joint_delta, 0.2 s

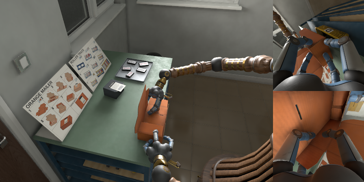R joints 56 59 -88 91 103 -49 -15, 769 -103 855, 27 82 -51, 73 18 66, 40, tips 0 -28 177, 31 0 179, -1 32 179, -34 1 179. L joints 69 49 -88 104 101 -60 -42, 660 110 867, 17 -88 -44, -36 36 -86, 64, tips 0 40 179, 40 -1 179, 3 -44 180, -39 -1 178. Torso joints 259. Base. Camera 616 713 1783, 20 -72 -67, -97 -25 -2

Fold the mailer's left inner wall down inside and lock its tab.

R505484501501498511479505t500495501i500500500m501499500r503499499 L492502499495501498503485t500499500i498501499m492509498r499501502 T499 B500500500
